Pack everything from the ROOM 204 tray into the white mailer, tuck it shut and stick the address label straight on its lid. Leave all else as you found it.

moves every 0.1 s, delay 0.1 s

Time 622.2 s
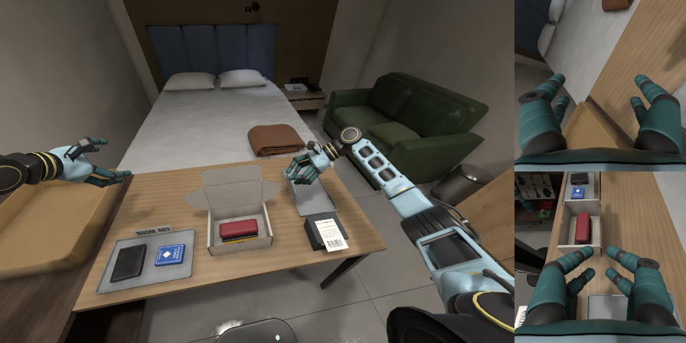C545 R535617361425565488484500599016t519484631i519516631m481515631r481484631e598591295 L397587346510561579558561445092t519554631i519445631m481445631r481555631e376564228

L527525497488516489500t500489500i500511500m500511500r500489500
L527524497488516489500t500489500i500511500m500511500r500490500
L526524497488516489500t500489500i500511500m500511500r500489500
L526524497488516489500t500489500i500511500m500511500r500489500
L526524497488516489500t500488500i500511500m500511500r500489500
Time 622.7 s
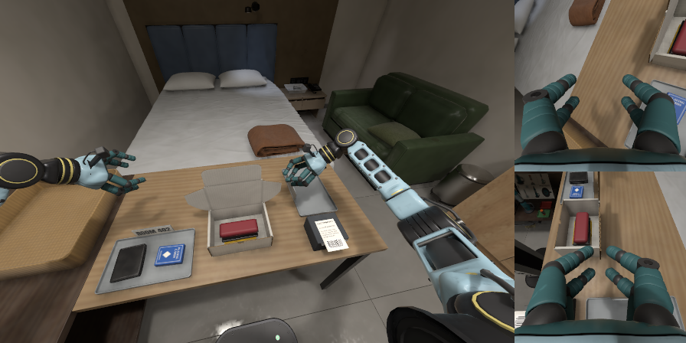C545 R533619361425565488484500599016t519484631i519516631m481515631r481484631e597592295 L408597345536569563551542425059t519536632i519461632m481461632r481540632e377570235

L526524497487516488500t500488500i500512500m500512500r500488500
L526524497487516488500t500487499i500513499m500513499r500487499
L527524497488517488500t500494499i500513499m500513499r500487499
L528525498488517489500t500495500i500506500m500506500r500494500
L529526498488516489500i500505500m500505500r500495500
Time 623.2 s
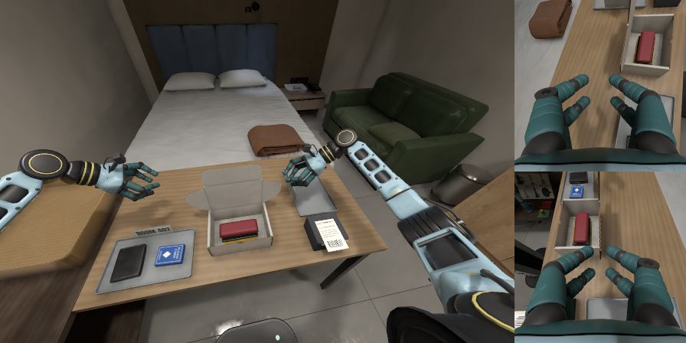C545 R533619361425565488484500599016t519484631i519516631m481515631r481484631e597592295 L419608344559570539537519409024t519519631i519479631m481479631r481522631e382579246

L529526497489515490500t500497499i500504499m500504499r500496499
L525522497491512492500t500491497i500514495m500514495r500486495
L519517497493509494500t500499500i500501500m500501500r500498500
L511510498t500502501
L506505498
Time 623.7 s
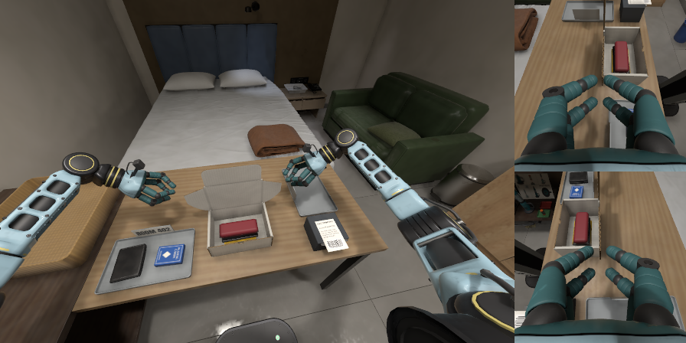C545 R533619361425565488484500599016t519484631i519516631m481515631r481484631e597592294 L430617343574565516520502402007t519512630i519489629m481489629r481511629e389585257

hold
hold
hold
R496502498 L503502500500501500500
R493505498499499500500 L507505501
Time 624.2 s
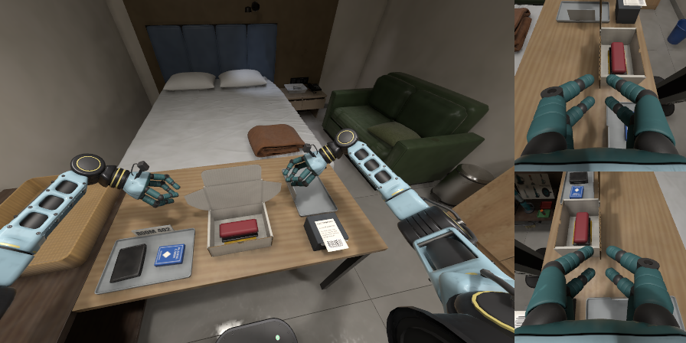C545 R533619361425565488484500599016t519484631i519516631m481515631r481484631e597592294 L431619343575564514518500402015t519516631i519484631m481484631r481515631e390586258

R487510498 L512509502
R484512498499498500500 L515512503
R483514497 L516514503
R483513496 L516514502500500500500
R484513496 L516513501
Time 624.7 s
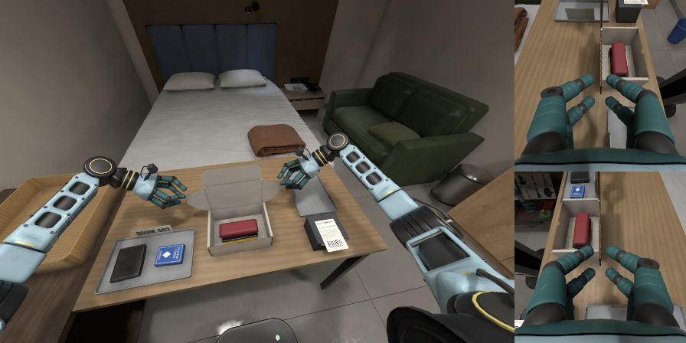C545 R528623360425564485482501598016t519484631i519516631m481515631r481484631e594593295 L436623344575564513517500401015t519516631i519484631m481484631r481515631e393587260

R485512495 L516512501
R487511496 L514510501500500500500
R490508497 L511508500
R494505498 L506505500
hold
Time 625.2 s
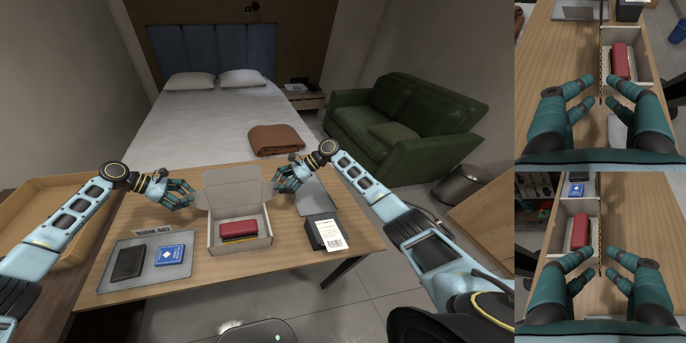C545 R522628359425564485482501598016t519484631i519516631m481515631r481484631e591596295 L442628345576564512517499401015t519516631i519484631m481484631r481515631e395590261

hold
Rt500505500i500495500m500496500r500504500 Lt500496500i500505500m500505500r500495500
hold
Rt500506500i500495500m500495500r500505500 Lt500495500i500505500m500505500r500495500
Rt500506500i500495500m500495500r500505500 Lt500495500i500505500m500505500r500495500
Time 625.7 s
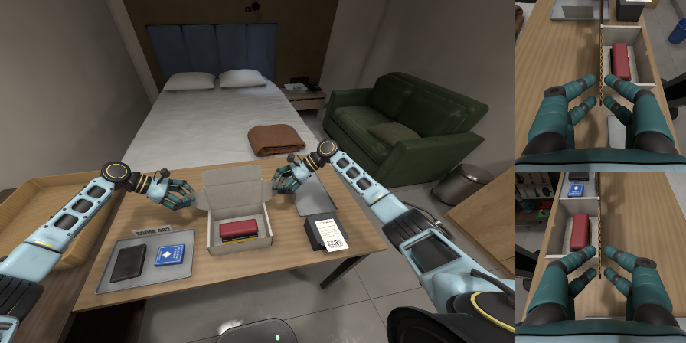C545 R522628359425564485482501598008t519488631i519512631m481512631r481487631e591596295 L442628345576564513517499401008t519512631i519488631m481488631r481512631e395590261

Rt500506500i500495500m500495500r500505500 Lt500495500i500505500m500505500r500495500
Rt500505500i500495500m500495500r500505500 Lt500495500i500505500m500505500r500495500
Rt500501500i500499500m500500501r500505500 Lt500499500i500501500m500502500r500499500
Rt500506497i500492496m500492497r500507497 Lt500492495i500513493m500513493r500487493
Rt500515492i500478488m500478488r500520489 Lt500483490i500526484m500526484r500474484
Rt500523486i500467477m500467477r500530478 Lt500477486i500534475m500534475r500466475
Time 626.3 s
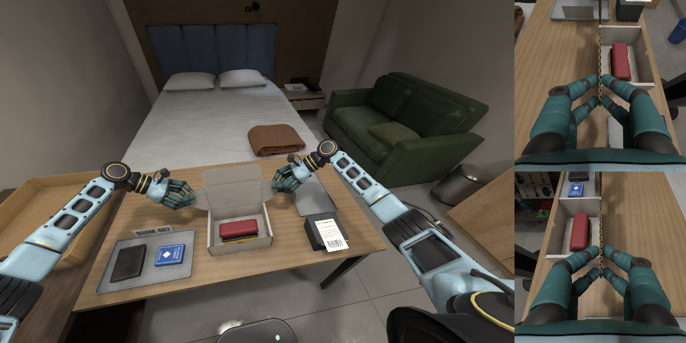C545 R522628359425564485482501598000t519493632i519509632m481509632r481493632e591596296 L442628345576564513517499401000t519508631i519491632m481492632r481508632e395590261

Rt500524485i500465475m500466475r500532476
Lt500479487e505506502
L500498498e512514502
Le518522502
Le523525503
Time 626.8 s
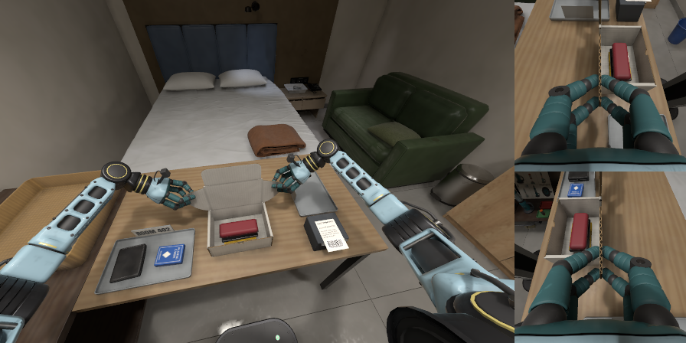C545 R521628359425564485482501598000t519495631i519507631m481507631r481494630e591596295 L442628345576564512517499401000t519506630i519493630m481494630r481506630e397592261

Le526525504
Le525521504
Re492507499
Re485513498
Re480518496
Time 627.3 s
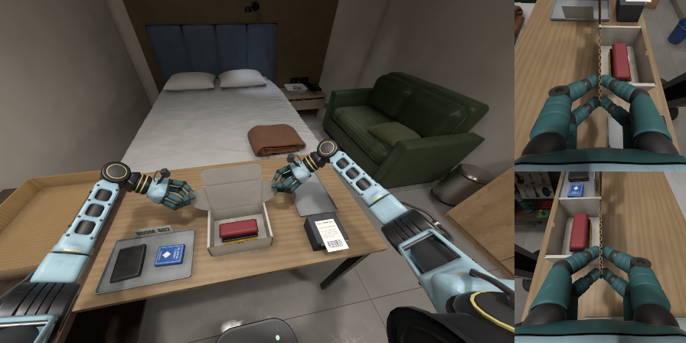C545 R521628359425564486482501598000t519495631i519507631m481507631r481494630e590596295 L442628345576564512517499401000t519506630i519493630m481494630r481506630e405601261

R500499497500503500500e484517493 L500499498500498500500
R501499495500507500500 L500499495500494500500
R501499493500512500500 L501499493500489500500
R501499491500514500500 L502499491500485500500
R501499490500516500500 L502499491500484500500
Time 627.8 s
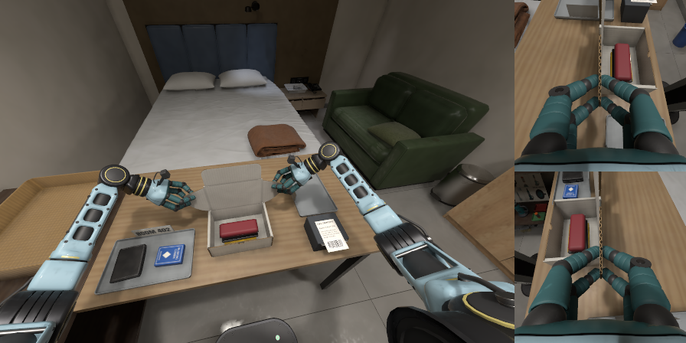C545 R522629358424564492490501600000t519495631i519507631m481507631r481494630e587603291 L443629344574565518524499403000t519506630i519493630m481493630r481506630e405603259

R501499490500516500500 L502499491500483500500
R501499491499517500500 L503499491500483499500
R500499491499517501500 L503499491499483499500
R500499490498517501500 L504499490499483499500
R500499490498517501500 L504499490499483499500
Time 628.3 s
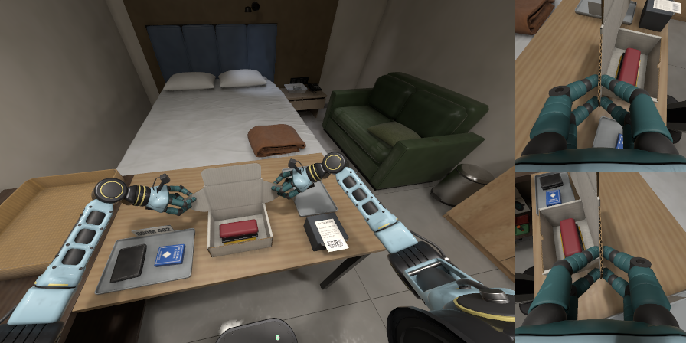C545 R522629356424565507511501599000t519494631i519507631m481507631r481495630e592607282 L443629342569565533544499410000t519506630i519493630m481493630r481506630e403607248

R499499488497518501500 L504499490498484498500
R497499486496521501500 L504499491498485498500
R496499484495523502500 L505499492498486498500
R494499484495525503500t500523486m500466475r500530479 L505499492498487498500
R493500484495526504500 L505499492498487497500i500532477r500469478
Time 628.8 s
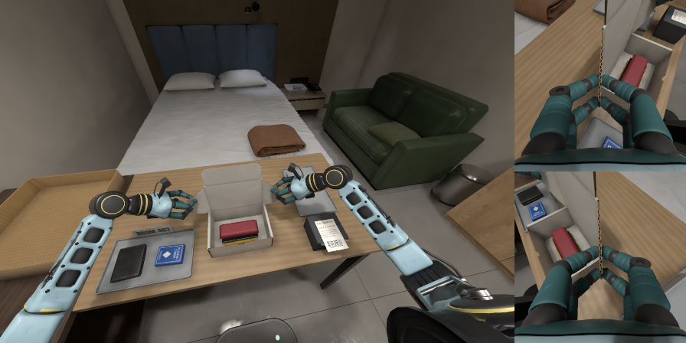C545 R521628351429565527540506591000t519494631i519506631m481507631r481495630e596610273 L445628339560565547564496423000t518506630i519494630m481493630r481505630e402610239

R491500484495526504500 L506499493498487497500
R489500485496526505500 L506499493498486497500
R488500486496526505500i500468476 L507499493498486497500
R487500487497526506500 L507499493498487497500e510509487
R486500488497526506500 L508499494499487496500e511510488
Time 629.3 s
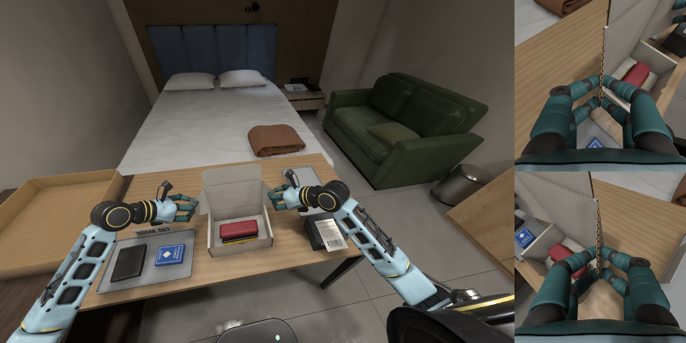C545 R517628346439564547569513571000t518493631i519506630m481507631r481495630e594615262 L447628336552565556577492437000t518507630i519495630m481493630r481505630e403612234

R485500490497526506500 L508499495499487496500
R484500491498525506500 L508500495499487496500
R485500493499524506500i500469478r500531478 L508499495499487496500
R486500495500522506500 L508499495499487496500i500530478
R488501494502518505500 L509499496499486496500
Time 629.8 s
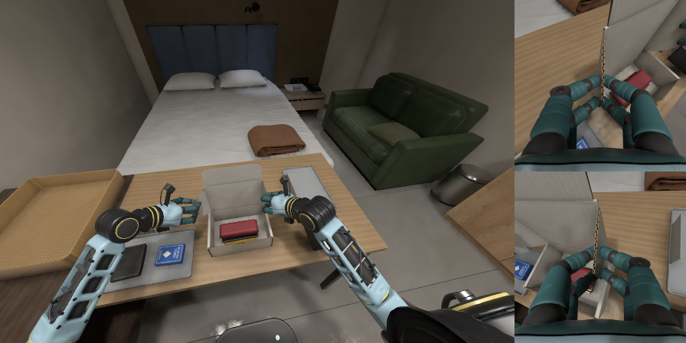C545 R512628343455562564588521542000t518493631i519505630m481507630r481494630e581622252 L450628335544564563587488452000t518507630i519495630m481493630r481505630e408615230

R491502493505514505500 L509499496499486497500
R495505490509509505500 L509499496500487496500e522511491
R499507488512505505500 L509499496500487496500e526512491
R501510486515502504500 L509498497500487496500e527512492
R502513484518501504500 L509499497500486496500i500528480m500534475
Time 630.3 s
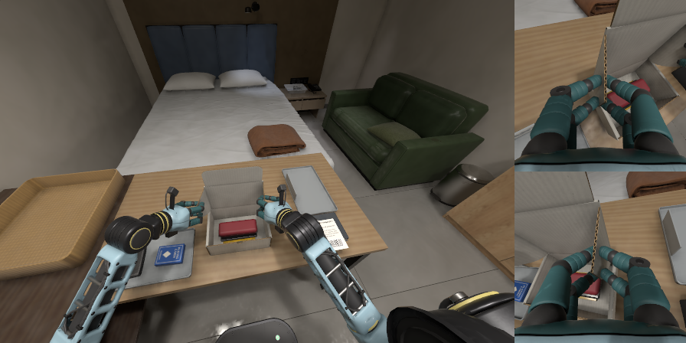C545 R509629340463553576593523530000t518492632i519505630m481506630r481494631e573624242 L453628334534563570593484468000t518508630i519496629m481493630r481505630e415620226

R503517483521499504500t500525484i500470478m500468477r500532476 L510499498499484496500
R503520483523497504500 L512500498499481496500i500526482
R504522483524496503500 L513500498499479495500
R504524485524496503500m500470479 L514499499499479495500i500524484m500537472r500471478
R503525486523497502500 L512500499500481495500
